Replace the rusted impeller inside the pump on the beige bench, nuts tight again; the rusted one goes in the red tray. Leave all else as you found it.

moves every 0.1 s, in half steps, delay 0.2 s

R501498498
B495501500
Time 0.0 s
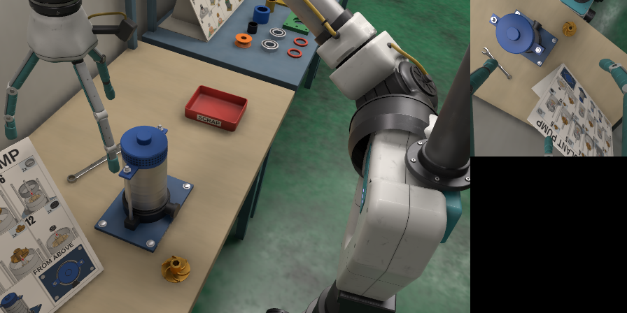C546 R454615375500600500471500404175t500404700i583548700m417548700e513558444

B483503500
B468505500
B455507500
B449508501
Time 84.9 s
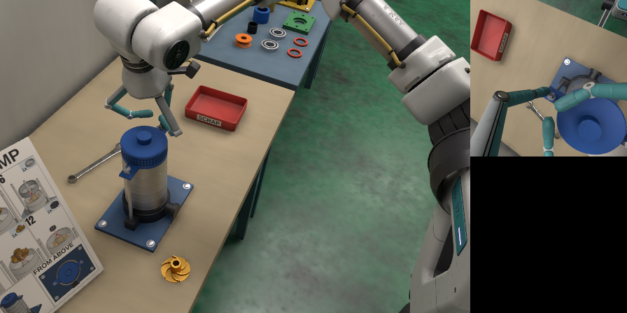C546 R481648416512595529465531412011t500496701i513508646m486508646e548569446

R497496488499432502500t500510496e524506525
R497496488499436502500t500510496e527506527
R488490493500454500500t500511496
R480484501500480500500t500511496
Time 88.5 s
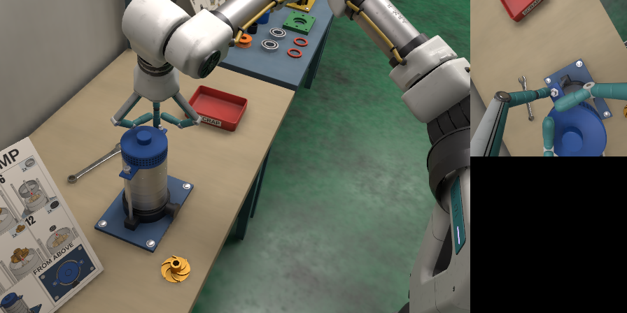C546 R478647416495595531516531406008t500500700i513508646m486508646e553570451

R534484521500610500500t500496501e493488487
R545492500500624500500t500493503e490484482
R533500474502628500500t500493503
R513510458502624500500t500496502
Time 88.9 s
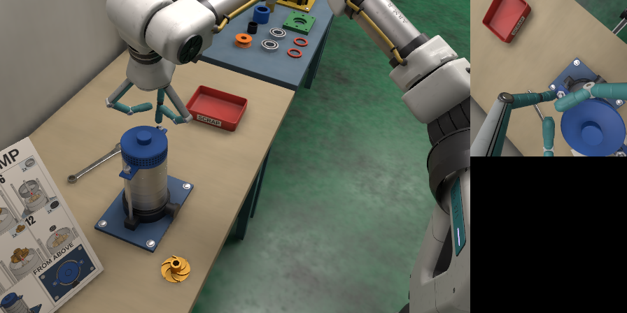C546 R480645420508595529476530408012t500506697i513508646m486508646e552568449

R495514462502590500500
R493514477
R488508495
R486502501500502500500
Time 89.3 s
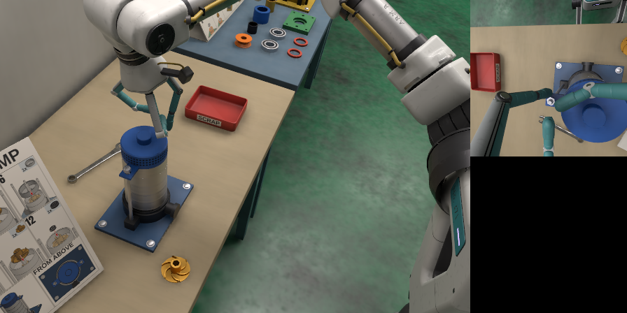C546 R483647414524595520426531441008t500500700i513508646m486508646e546567443

R487498505500480500500
R493498504500460500500e503502503
R497498505500444502500e511498510
R499498504500438502500t500504498
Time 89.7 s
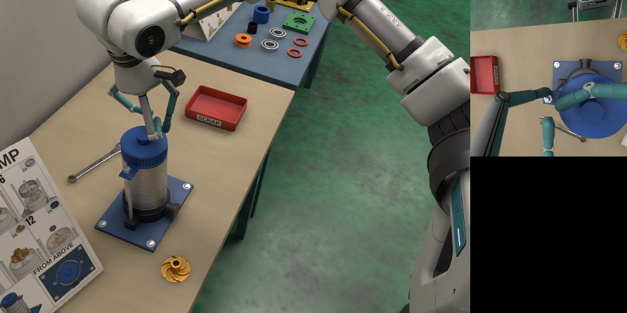C546 R482647414524595520428532438010t500497701i513508646m486508646e545568442

R499498502500434502500t500506497
R496496499500432500500t500506497
R495496497500432500500t500507497
R495496495500434500500t500508497e517504519
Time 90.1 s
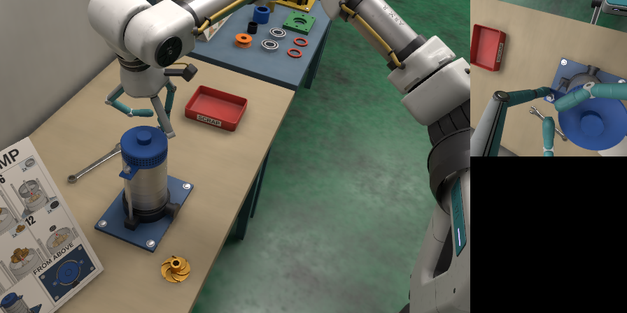C546 R481648416516595527453531418011t500496701i513508646m486508646e547568444

R494496493500434502500
R496496491500432502500t500509497
R497496488499432502500t500510497
R497496488500436500500
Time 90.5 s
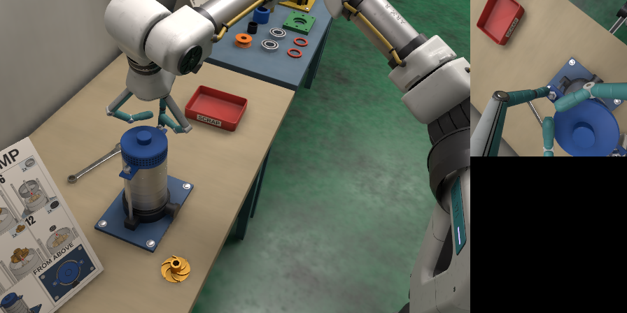C546 R480647416505595531486531406011t500496700i513508646m486508646e550568447

R488490493500454500500t500511496
R480484501500480500500t500511496e502496500
R490480517500530500500
R511480528500576500500
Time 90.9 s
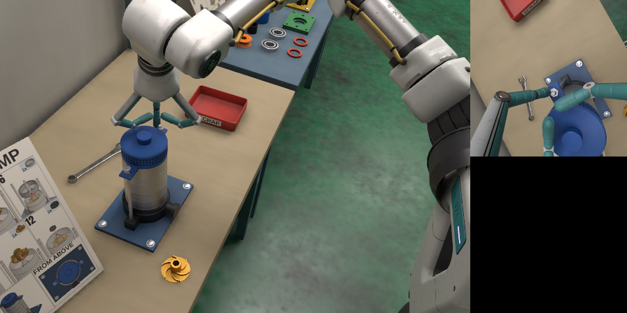C546 R478647416495595531515531406008t500500700i513508646m486508646e553570451

R534484521500610500500t500496501e491492488
R546492502500624500500t500493503e490490486
R533502474500628500500e477490473
R511508458502622500500t500496501e467494463
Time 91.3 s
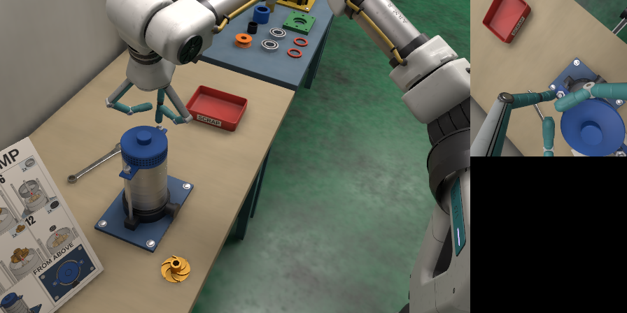C546 R480645419508595529476530408012t500505697i513508646m486508646e552568449

R497508462502588500500
R496504476502550500500t500499500
hold
hold
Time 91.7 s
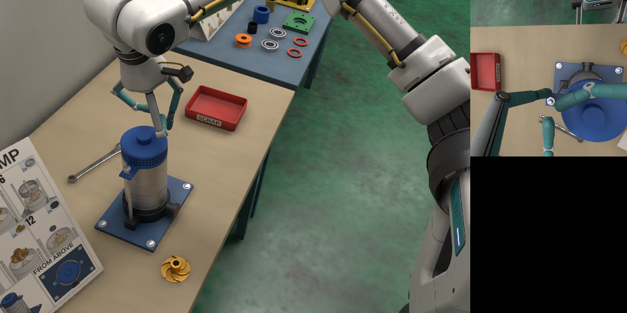C546 R484646414524595520427531439008t500500699i513508646m486508646e547566443

hold
hold
R500502498
R496506499
R490506502
